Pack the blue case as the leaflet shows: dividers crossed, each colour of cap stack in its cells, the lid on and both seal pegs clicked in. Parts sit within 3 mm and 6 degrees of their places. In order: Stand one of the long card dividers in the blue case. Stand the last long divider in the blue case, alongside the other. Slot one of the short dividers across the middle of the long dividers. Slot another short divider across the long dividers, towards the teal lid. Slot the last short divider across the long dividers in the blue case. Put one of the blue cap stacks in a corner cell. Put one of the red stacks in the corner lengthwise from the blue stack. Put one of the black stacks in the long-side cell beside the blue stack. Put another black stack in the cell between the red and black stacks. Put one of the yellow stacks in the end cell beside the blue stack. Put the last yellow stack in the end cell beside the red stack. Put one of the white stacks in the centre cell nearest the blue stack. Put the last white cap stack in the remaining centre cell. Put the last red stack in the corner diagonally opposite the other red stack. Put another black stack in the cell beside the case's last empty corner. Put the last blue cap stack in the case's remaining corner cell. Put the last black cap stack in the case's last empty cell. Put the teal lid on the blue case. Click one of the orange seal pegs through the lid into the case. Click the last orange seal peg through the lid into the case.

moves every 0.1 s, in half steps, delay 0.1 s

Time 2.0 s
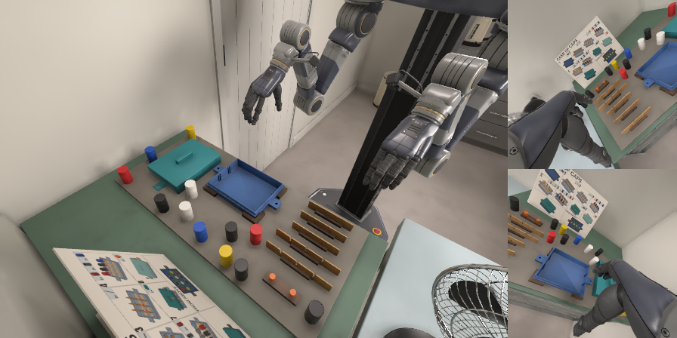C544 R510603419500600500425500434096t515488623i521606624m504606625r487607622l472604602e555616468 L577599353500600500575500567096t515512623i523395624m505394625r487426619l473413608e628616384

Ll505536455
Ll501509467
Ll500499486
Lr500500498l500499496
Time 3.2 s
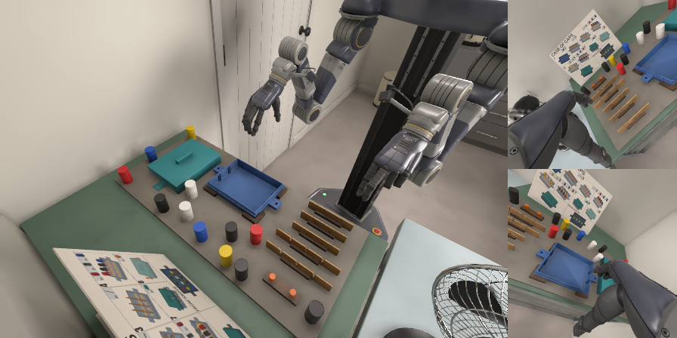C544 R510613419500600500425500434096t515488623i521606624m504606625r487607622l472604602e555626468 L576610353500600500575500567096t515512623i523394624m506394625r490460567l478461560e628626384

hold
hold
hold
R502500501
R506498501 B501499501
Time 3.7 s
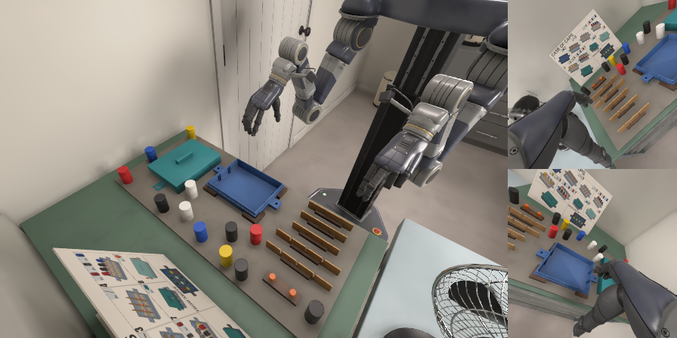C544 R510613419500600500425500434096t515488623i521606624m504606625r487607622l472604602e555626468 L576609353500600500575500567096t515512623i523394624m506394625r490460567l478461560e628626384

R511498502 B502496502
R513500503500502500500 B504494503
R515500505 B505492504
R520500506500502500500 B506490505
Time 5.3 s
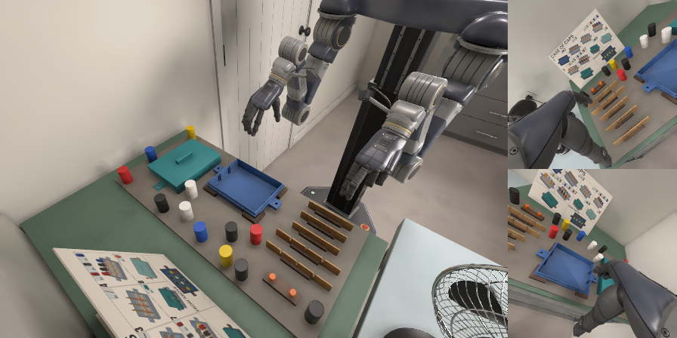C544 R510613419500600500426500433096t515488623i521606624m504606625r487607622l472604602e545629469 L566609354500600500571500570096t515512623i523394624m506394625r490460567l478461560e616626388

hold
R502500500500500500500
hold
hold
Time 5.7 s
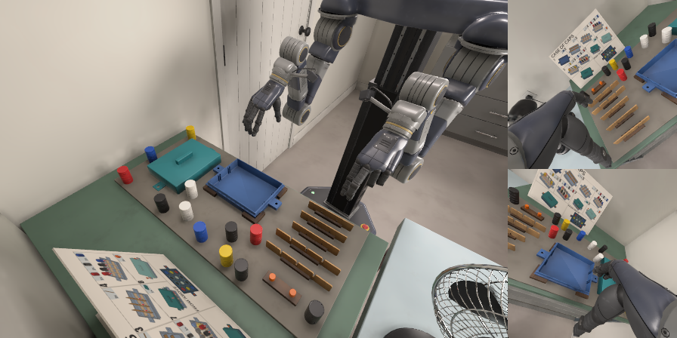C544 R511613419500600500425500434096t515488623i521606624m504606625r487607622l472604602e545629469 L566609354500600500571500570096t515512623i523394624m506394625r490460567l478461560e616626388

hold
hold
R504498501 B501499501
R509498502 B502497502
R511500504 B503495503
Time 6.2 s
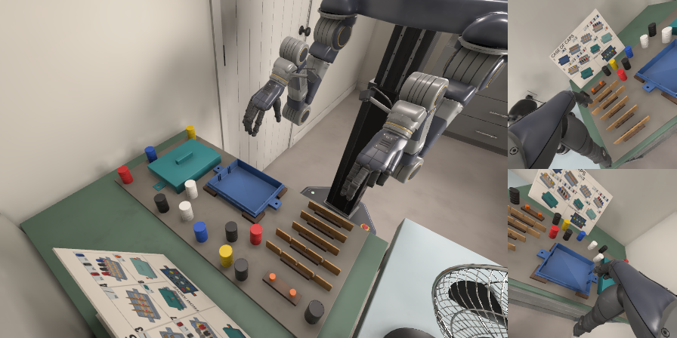C544 R511613418500600500425500433096t515488623i521606624m504606625r487607622l472604602e545629469 L566609354500600500571500571096t515512623i523394624m506394625r490460567l478461560e616626388

R509502504500502500500 B503495502
R505500503
hold
hold
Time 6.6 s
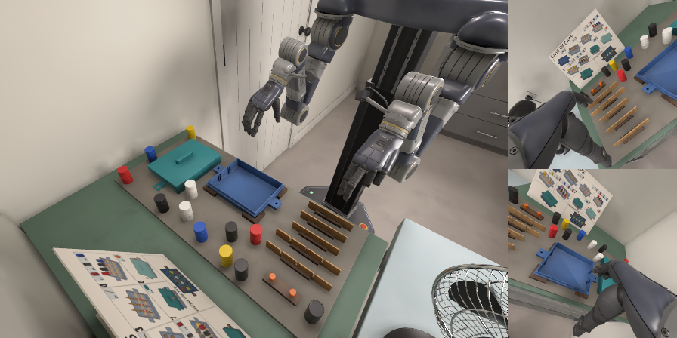C544 R510614419500600500425500434096t515488623i521606624m504606625r487607622l472604602e544630469 L564609354500600500570500571096t515512623i523394624m506394625r490460567l478461560e614626388

hold
hold
hold
hold
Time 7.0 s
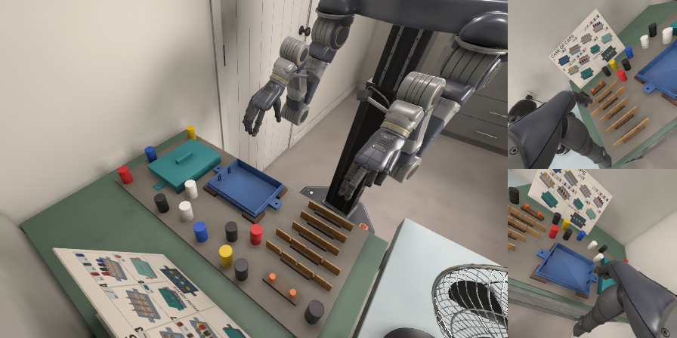C544 R511613419500600500425500434096t515488623i521606624m504606625r487607622l472604602e544629469 L565609354500600500570500571096t515512623i523394624m506394625r490460567l478461560e614626388

Rr500499500
Ri501500500m501500500r500482501l500495503
Ri502500500r501452490l503467506
Ri502500500m502500500r502439461l507440489
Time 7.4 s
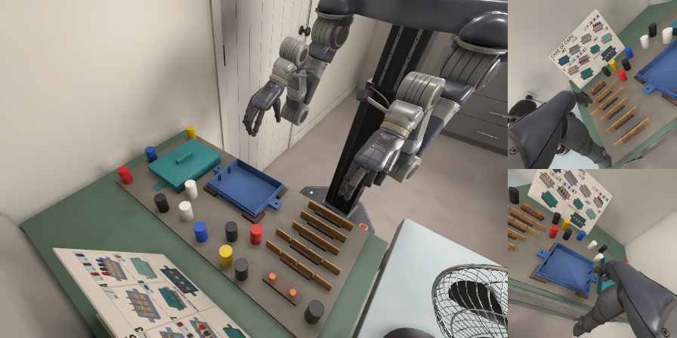C544 R511613419500600500425500434096t515488623i522605624m505606625r488593623l472600605e544629469 L565609354500600500570500571096t515512623i523394624m506394625r490460567l478461560e614626388

Rr502459450l507445459
Rr501485464l502474455
Rr501498483l501496472
Rl500500493
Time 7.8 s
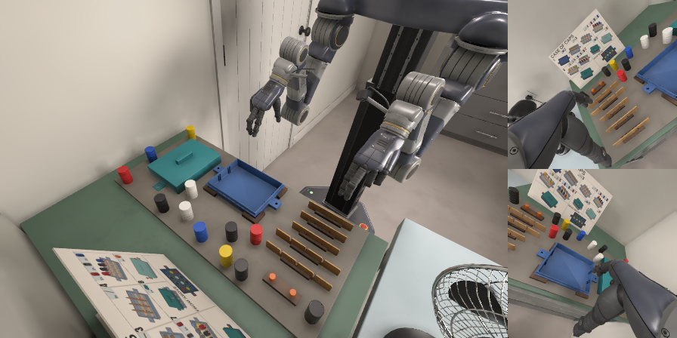C544 R511613419500600500425500434096t515488623i523606624m506606625r490540572l478538565e544629469 L565609354500600500570500571096t515512623i523394624m506394625r490460567l478461560e614626388

Rr500501496l501500498
Rr500500498l501500498 B504494504
Rr500500498 B512482510
Rr500500499l500500499 B521469517
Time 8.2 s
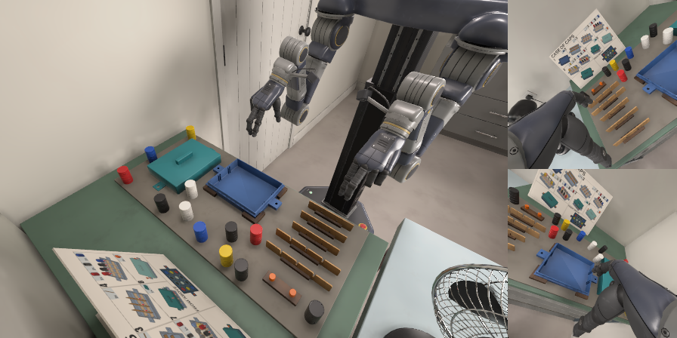C544 R510613418500600500426500433096t515488623i523606624m506606625r490540567l479538561e543629469 L565609354500600500570500572096t515512623i523394624m506394625r490460567l478461560e613626388

Rl500501499 B528460522
B531456525
B530457524
B526463521
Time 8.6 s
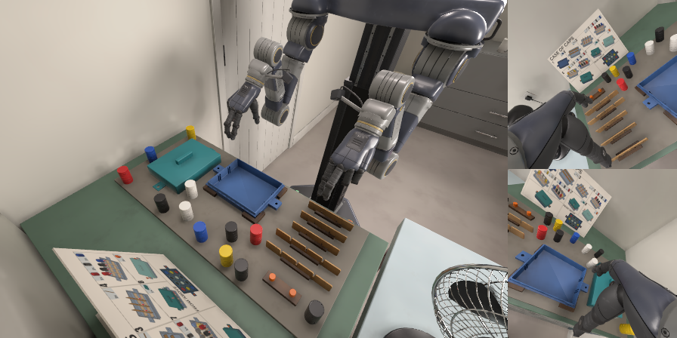C544 R490614415500600500430500428096t515488623i523606624m506606625r490540566l479539559e523630468 L549610354500600500565500576096t515512623i523394624m506394625r490460567l478461560e599626391

B519473516
B509486508
hold
hold
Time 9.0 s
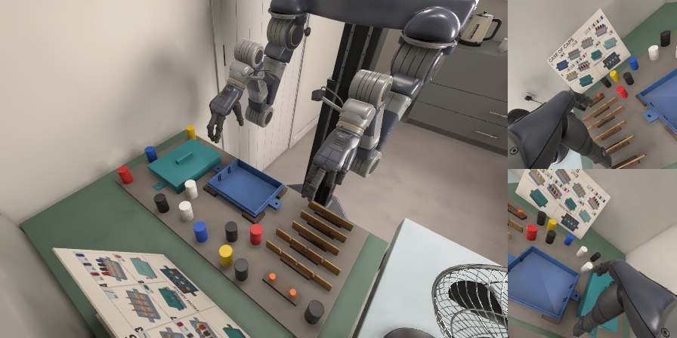C544 R480614412501600500433500426096t515488623i523606624m506606625r490540566l479539559e508629466 L542610353500600500562500578096t515512623i523394624m506394625r490460567l478461560e588626393

hold
hold
hold
hold
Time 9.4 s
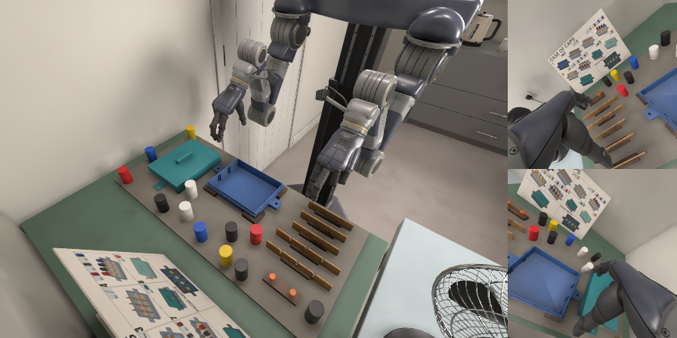C544 R482613412500600500433500426096t515488623i523606624m506606625r490540566l479539559e509629466 L543609353500600500562500578096t515512623i523394624m506394625r490460567l478461560e588626393

hold
hold
hold
hold
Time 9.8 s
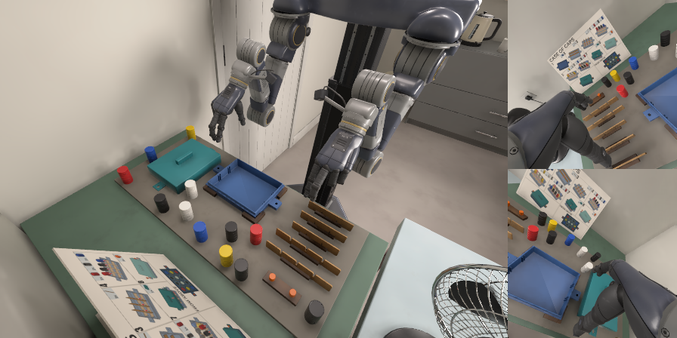C544 R482613412500600500433500426096t515488623i523606624m506606625r490540566l479539559e509629466 L543609354500600500562500578096t515512623i523394624m506394625r490460567l478461560e588626393

L500498500
L495496497499500502500
L490490492495502503500e505496485
L482484486493504506500e510492473
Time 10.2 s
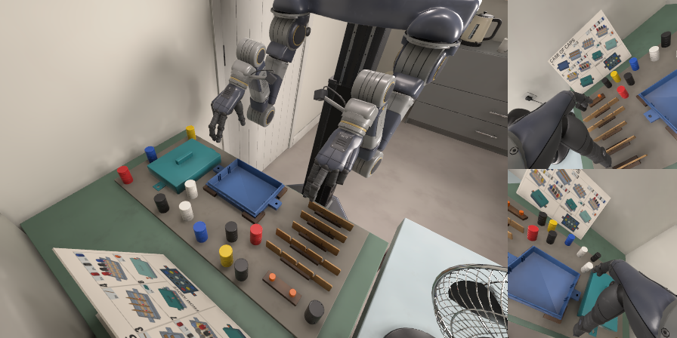C544 R481613412500600500433500426096t515488623i523606624m506606625r490540566l479539559e509629466 L542609353499600499562501578096t515512623i523394624m506394625r490460567l478461560e588626393

L476480479492504508500e512488464
L474478475490506509500e517486459
L473478472490506509500e524482453
L472482470491506506500e531480447
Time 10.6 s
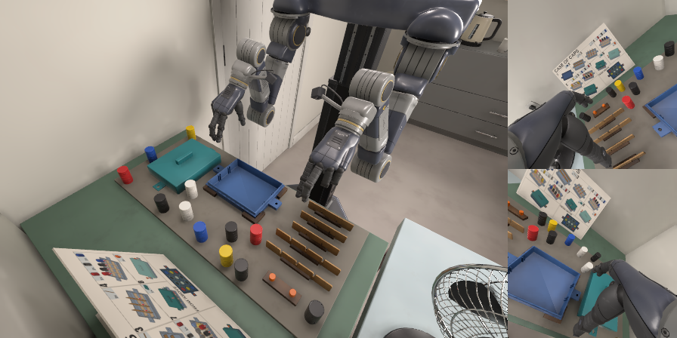C544 R481613412500600500433500426096t515488623i523606624m506606625r490540566l479539559e509630466 L536605348494600493565509575096t515512623i523394624m506394625r490460567l478461560e590624386

L476488469491506506500e540478445
L482498467493506504500e551476447
L490510467e560472449
L498522467500502500500e565470454
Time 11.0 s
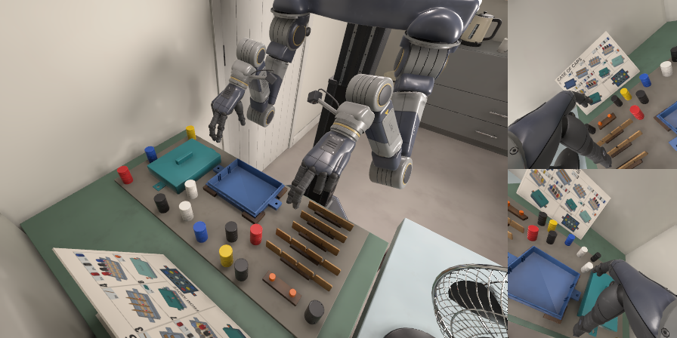C544 R482613412500600500433500426096t515488623i523606624m506606625r490540566l479539559e509630466 L531603340491599487568515572096t515512623i523394624m506394625r490460567l478461560e599619374

L509534467503500497500e568470459
L519544467507496494500e570470467
L528550469509494494500e568472474
L533550474511494493500e563474481
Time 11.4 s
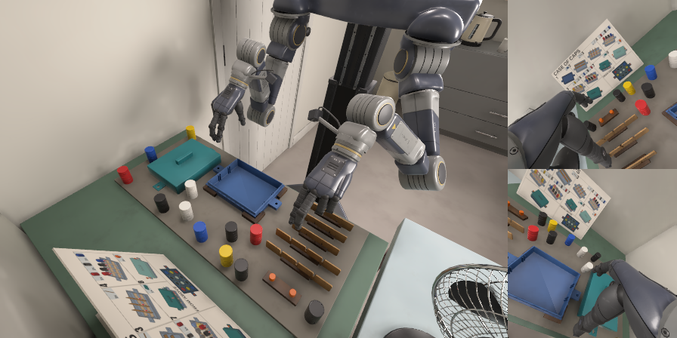C544 R482613412500600500433500426096t515488623i523606624m506606625r490540566l479539559e509629466 L533612332495599491567510573096t515512623i523394624m506394625r490460567l478461560e613612365

L536546479511492495500e556476487
L535540481509492496500e548478493
L528532487507494496500e534484496
L519520493505496497500e522490497
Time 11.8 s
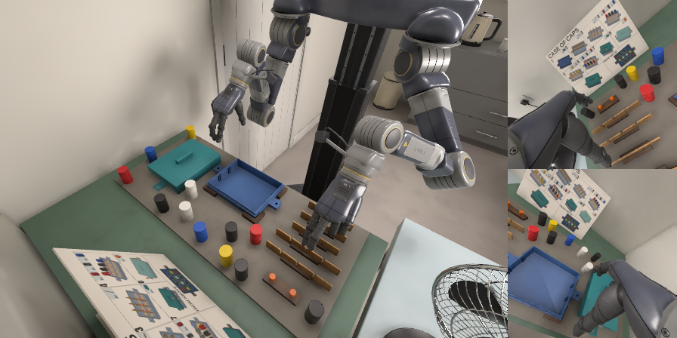C544 R482613412500600500433500426096t515488623i523606624m506606625r490540566l479539559e509630466 L541622328499600498563502578096t515512623i523394624m506394625r490460567l478461560e626607362

L510510500e510494498
L504500501500498500500
L500498502
hold
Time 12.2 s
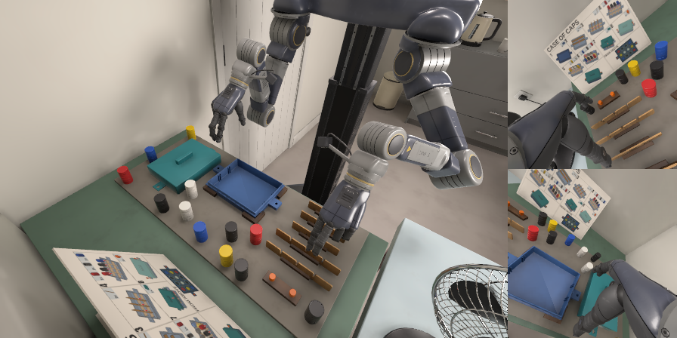C544 R482613412500600500433500426096t515488623i523606624m506606625r490540566l479539559e509629466 L543624327500600500562500579096t515512623i523394624m506394625r490460567l478461560e629606361

hold
hold
hold
L501496504
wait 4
R497500497500496500500
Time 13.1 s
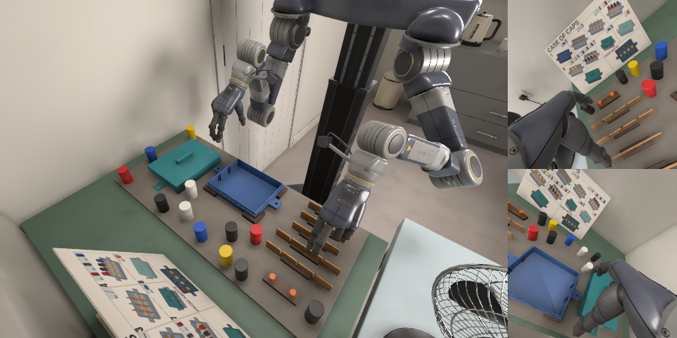C544 R482613412500600500433500426096t515488623i523606624m506606625r490540566l479539559e509630466 L543624327500600500562500579096t515512623i523394624m506394625r490460567l478461560e629606361

R489500490500488502500e484496502
R482500484503480503500e472492505
R475502479503472505500e463488509
R468502477503466505500e456486515
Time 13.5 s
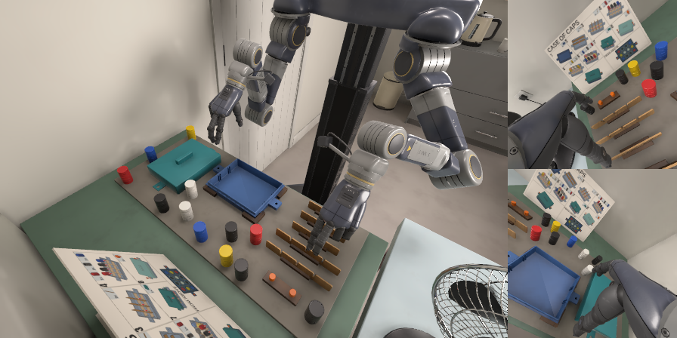C544 R479613409499600501440500420096t515488623i523606624m506606625r490540566l479539559e506629466 L543624327500600500562500579096t515512623i523394624m506394625r490460567l478461560e629606361

R462506478503464503500e451484520
R457508483503462503500e447480529
R451512493502462501500e445478538
R447514502500466498500e447478545
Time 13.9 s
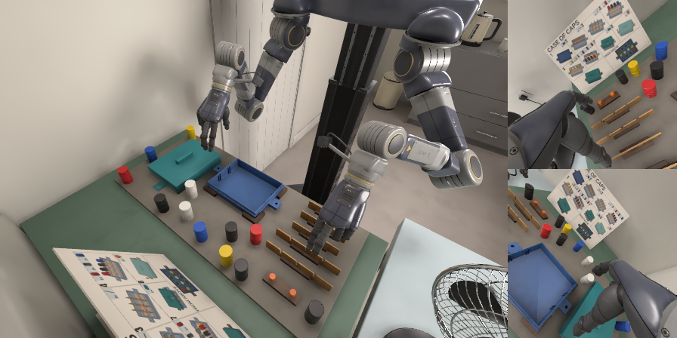C544 R471615404495600504463501407096t515488623i523606624m506606625r490540566l479539559e495625470 L543624327500600500562500579096t515512623i523394624m506394625r490460567l478461560e629606361

R447516512499470496500e453476552
R449516520499474496500e462476554
R453516526497480495500e469478553
R459514526497486495500e475482549 L500500502
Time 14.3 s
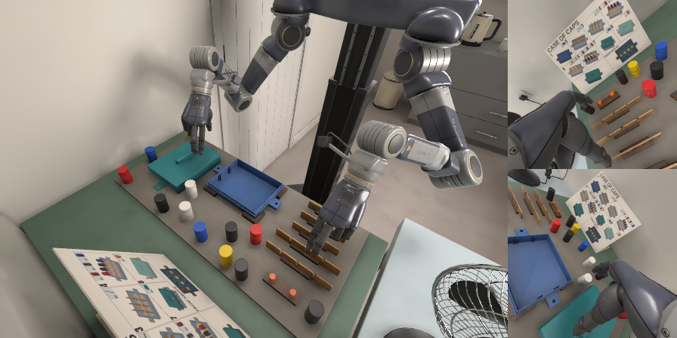C544 R459618406496600503486503401096t515488623i523606624m506606625r490540566l479539559e485619481 L543624327500600500562500579096t515512623i523394624m506394625r490460567l478461560e629606361

R467510524497492495500e481484540
R478506520497494497500e490488527
R488504511e495494515
hold
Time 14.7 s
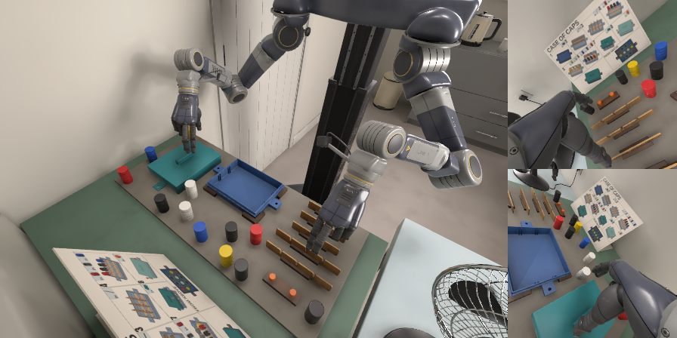C544 R452621411500600501494501400096t515488623i523606624m506606625r490540566l479539559e481616490 L542624327500600500562500579096t515512623i523394624m506394625r490460567l478461560e629606361

hold
hold
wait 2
R503496503
hold
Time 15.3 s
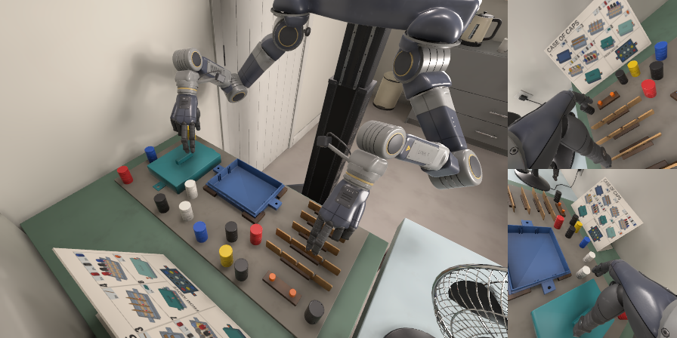C544 R452621411500600500494500400096t515488623i523606624m506606625r490540566l479539559e480616491 L542624327500600500562500579096t515512623i523394624m506394625r490460567l478461560e629606361

hold
L502500501t500499500i500502501m500501500
L502504501t500491501i500512501m500509500
L502510501t500488501i500514501m500512500
L502514501t500486501i501511500m500512500
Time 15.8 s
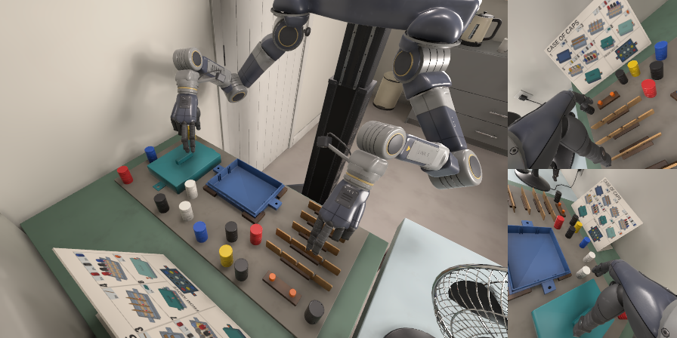C544 R452621412500600500494500400096t515488623i523606624m506606625r490540566l479539559e480616491 L543624327500600500562500579096t515509624i523399626m506397625r490460567l478461560e629606362

L500514502t500489500i501510500m500512500
L500512502t500489500i500511500m500512500
L502512501t500487500i500511500m500512500
L502516501t500488500i500511500m500512500
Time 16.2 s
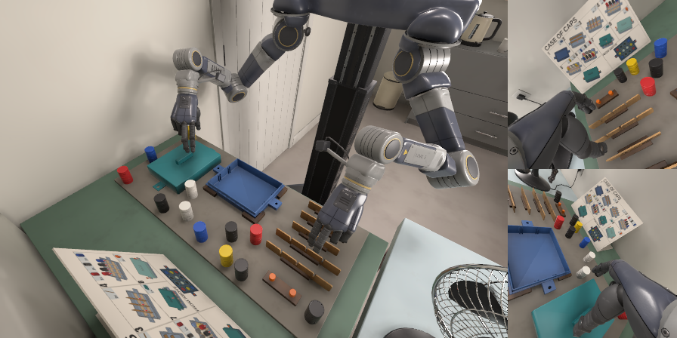C544 R452621412500600500494500400096t515488623i523606624m506606625r490540566l479539559e480616491 L542627327500600500562500579063t515493624i524416626m506414625r490460567l478461560e630608363

L502518501t500490500i500511500m500512500
L502522501t500491500i500506500m500505500
L502526501t500498500i500504500m500505500
L500528502t500497500
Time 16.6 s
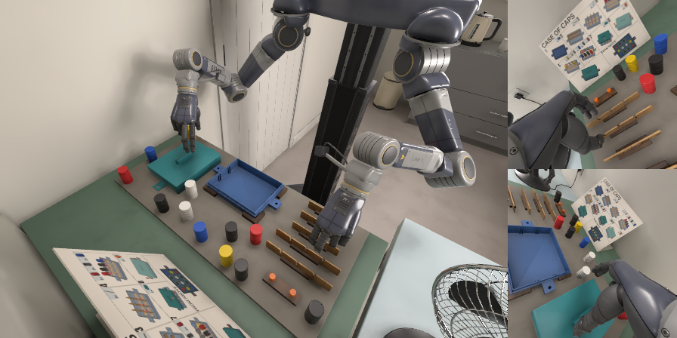C544 R452621412500600500494500400096t515488623i523606624m506606625r490540566l479539559e480616491 L543632327500600500562500579036t515479625i524429626m506428625r490460567l478461560e630610365

L500528502t500497499i500503499r500500499
L502528501t501489498i499506499m500505499r500500497l501500498
L502526501t500499500i500499500m501500500r500500499l501500500e504506507
L502522501i500498500r500500501
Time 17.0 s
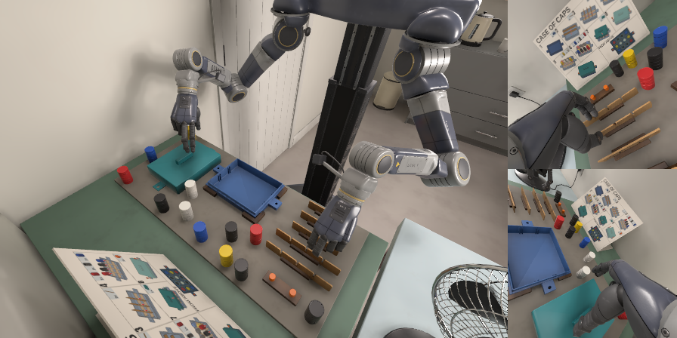C544 R452621412500600500494500400096t515488623i523606624m506606625r490540566l479539559e480616491 L543638327500600500562500579026t515473624i524433625m506431625r490460565l479461559e631613369

L502518501m500498500l500500501
L502516501
L500514500
L500512502
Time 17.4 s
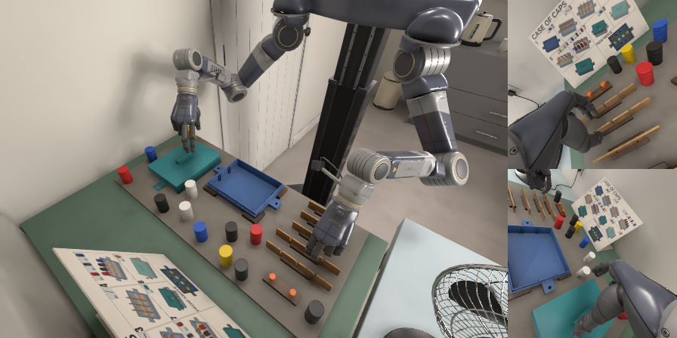C544 R452621412500600500494500400096t515488623i523606624m506606625r490540566l479539559e480616491 L543643327500600500562500579029t515475624i524431625m506431625r490460566l479461560e632614370

L502512501
L502510501
L502510501
hold
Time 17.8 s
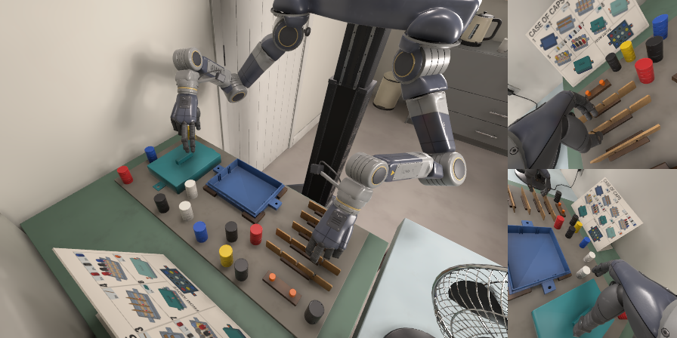C544 R452621412500600500494500400096t515488623i523606624m506606625r490540566l479539559e480616491 L543645327500600500562500579030t515475624i524431625m506431625r490460566l479461560e632615372

hold
L500500502
hold
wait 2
L500512500t500495500i500504500m500504500
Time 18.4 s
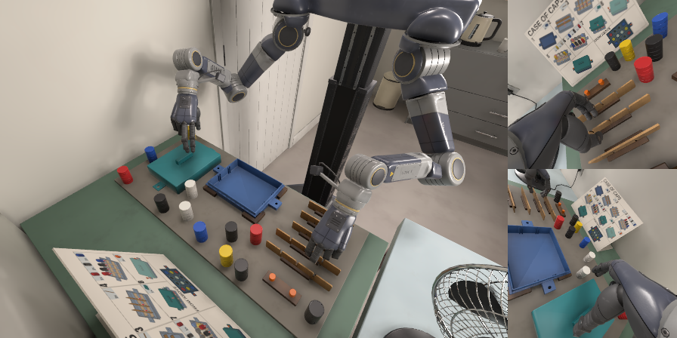C544 R452621412500600500494500400096t515488623i523606624m506606625r490540566l479539559e480616491 L543646327500600500562500579030t515475624i524431625m506431625r490460566l479461560e632616372

L500524500
L500528502500502500500t500495500i500504500m500504500
L500524502t500496500i500504500m500504500
L502514500t500496500i500504500m500504500
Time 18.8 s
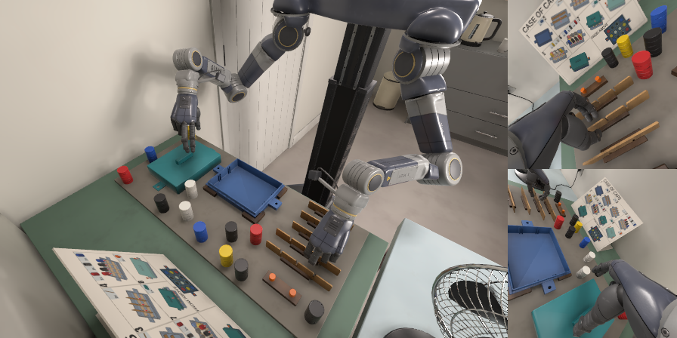C544 R452621412500600500494500400096t515488623i523606624m506606625r490540566l479539559e480616491 L542651327500600500562500578020t515470624i524435625m506435625r490460566l479461560e631617374

Lt500496500i500504500m500504500
L502500501t500496500i500504500m500504500
Lt500496500i500504500m500504500
Lt500496500i500504500m500505500
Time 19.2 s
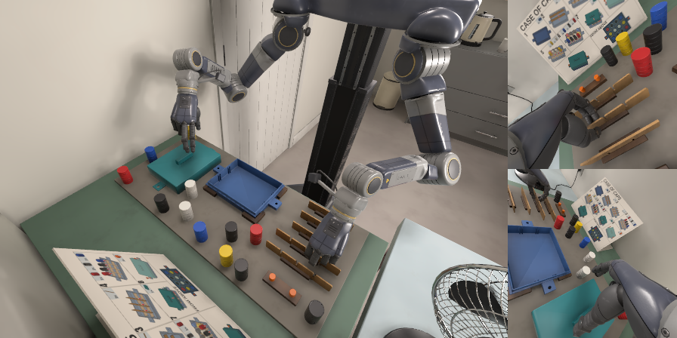C544 R452621412500600500494500400096t515488623i523606624m506606625r490540566l479539559e480616491 L543653327500600500562500578010t515465624i524441625m506440625r490460566l479461560e632618375

Lt500496500i500504500m500505500
Lt500496500i500504500m500505500
Lt500496500i500505500m500505500
Lt499500500i500505500m501500500
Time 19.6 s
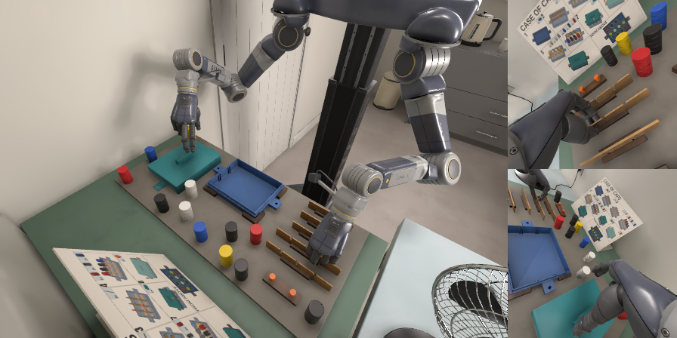C544 R452621412500600500494500400096t515488623i523606624m506606625r490540566l479539559e480616491 L543653327500600500562500578001t515461625i524445625m506446626r490460566l479461560e632618375

L500496502t500492497i499502499m500503498r500500499l500500499
L500476502t501484494i498505497m499506496r500500497l500500497
L497450505t502479491i498508496m499509495e496478474
L479430525r500500497l501499497e483472461
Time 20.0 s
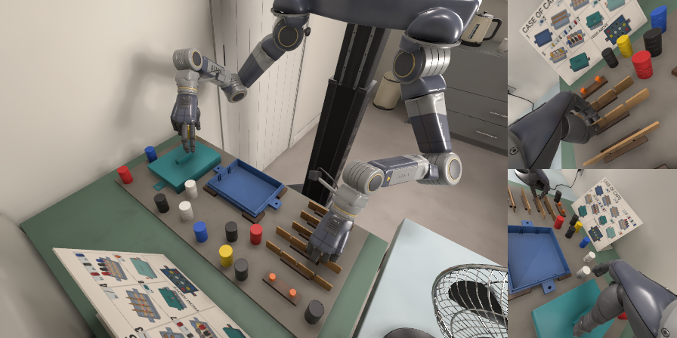C544 R452621412500600501494500400096t515488623i523606624m506606625r490540566l479539559e480616491 L542649327500600500562500578000t515460624i524446625m506446625r490460564l479461558e631617374

L457426551i498509496r500500497
L434450577t502482493r500500497l501499498
L417478594r500500497l500500498e422492475
L411494601e411494482
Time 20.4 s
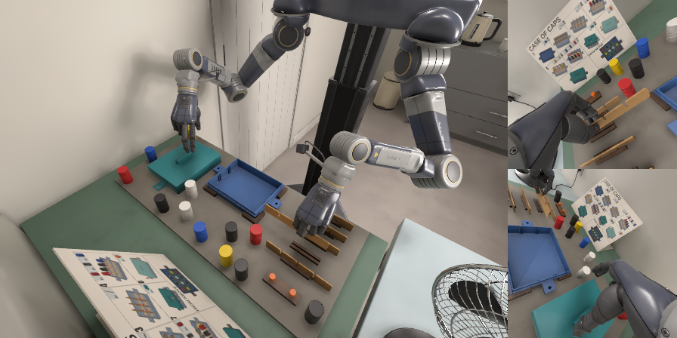C544 R452621412500600501494501400096t515488623i523606624m506606625r490540566l479539559e480616491 L531637340500600500562500578000t515459624i524446625m507447625r490460561l479460555e624613367

L413498601r500499497l500500498e405492490
L413500601e399490497
L413500601500500500500e394486505
L417502600r499499499l500499499e394484513
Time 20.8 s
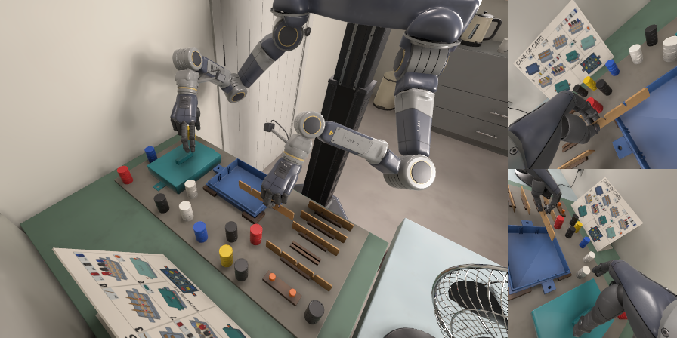C544 R452621412500600501494501400096t515488623i523606624m506606625r490540566l479539559e480616491 L512637362500600500562500578000t515459624i524446625m507446625r491459558l479460552e604611364

L421502593e402482521
L442508569e429488521
L465510543t503481492r500499499l500499499
L488508519
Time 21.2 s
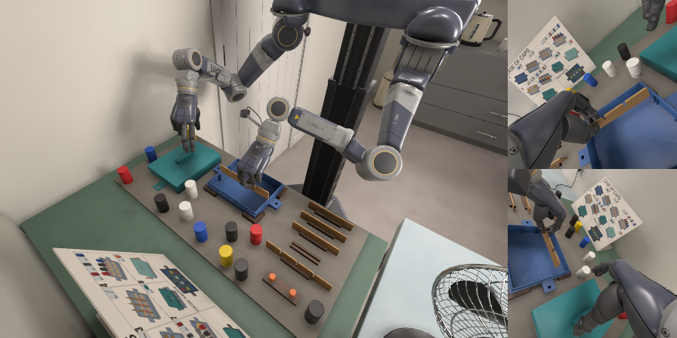C544 R451621412500600500494500400096t515488623i523606624m506606625r490540566l479539559e480616491 L497638379501600500562500578000t515459624i524446625m507446625r490459557l478459552e583608368

L499502504
hold
hold
hold
hold
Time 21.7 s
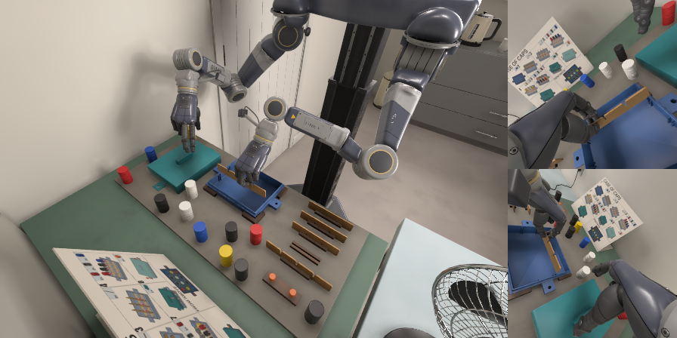C544 R452621412500600500494500400096t515488623i523606624m506606625r490540566l479539559e480616491 L495639381500600500562500578000t515459624i524446625m507446625r490458556l478458551e581608370

hold
L506498499
hold
hold
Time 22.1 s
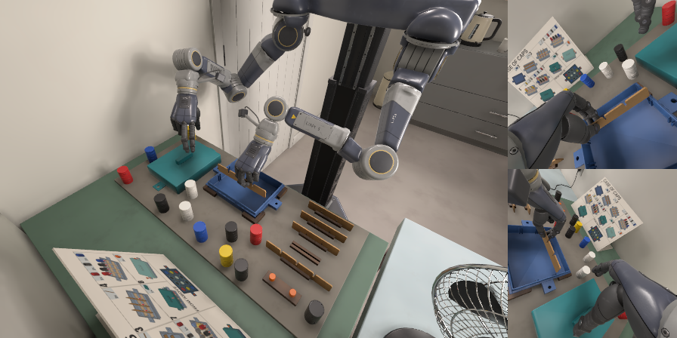C544 R451621412500600500494500400096t515488623i523606624m506606625r490540566l479539559e480616491 L496639380500600500562500578000t515459624i524446625m507446625r490458556l478458551e582608369

hold
Lm499509495r500499500l501501501
hold
Ll501501501
Ll501502501
hold
Ll501501501
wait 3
L502502500497502503500
L502506500495502505500
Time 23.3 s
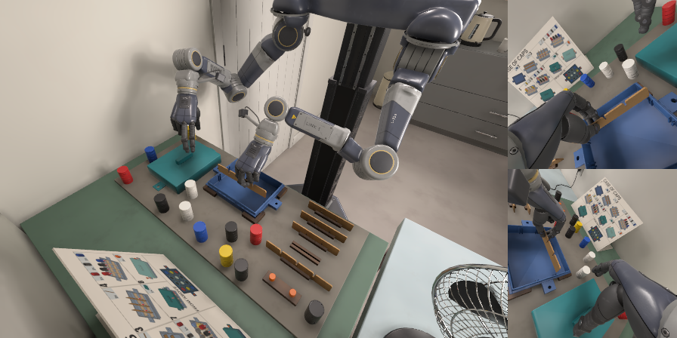C544 R451621412500600500494500400096t515488623i523606624m506606625r490540566l479539559e480616491 L496639380500600500562500578000t516459624i524446625m507447625r490457557l479460553e582608369

L502506500495502505500
L502506500495502505500
L502512501
L504520499
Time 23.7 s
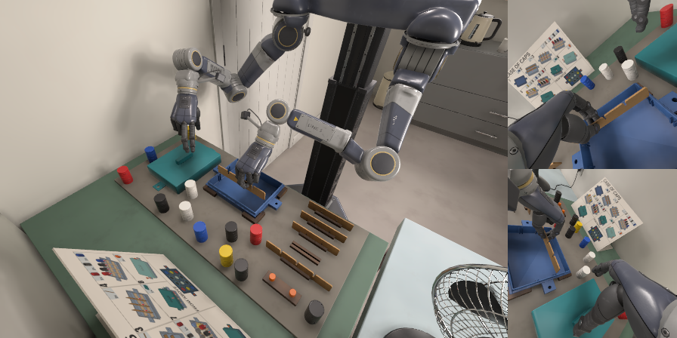C544 R452621412500600500494500400096t515488623i523606624m506606625r490540566l479539559e480616491 L495641380496600496564505577000t516459624i524446625m507447625r490457557l479460553e584610370

L504526499
L502528500
L502530501
L504532499
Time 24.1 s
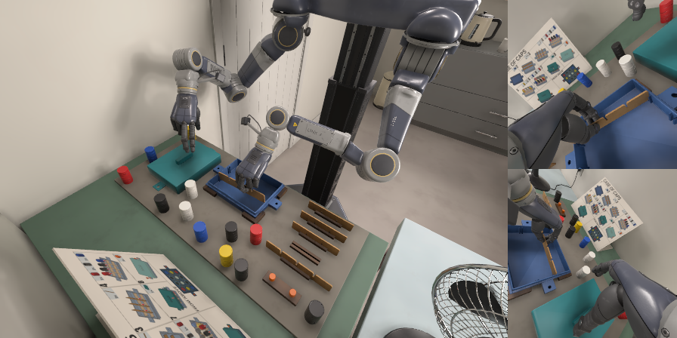C544 R451621412500600500494500400096t515488623i523606624m506606625r490540566l479539559e480616491 L495646380496600496564505577000t516459624i524446625m507447624r490457557l479460553e585612371

L504528499
L504520499e504502501
L504512501
L502502501
